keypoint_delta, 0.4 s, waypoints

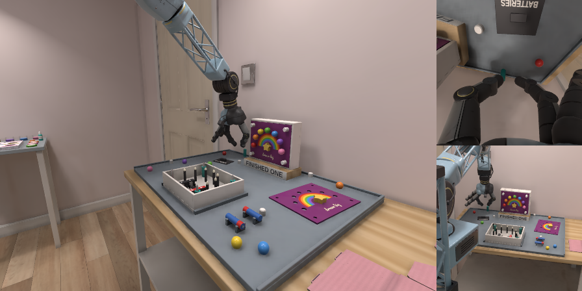R 91 194 938, 22 94 25, -76 1 65, 23, tips 0 -24 176, 30 124 157, 0 22 178, -30 124 157. Camera 280, 0 22 98, 100 1 0

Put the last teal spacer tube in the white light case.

R528504510506498499499499504t500500500i500500500m500499500r500500500
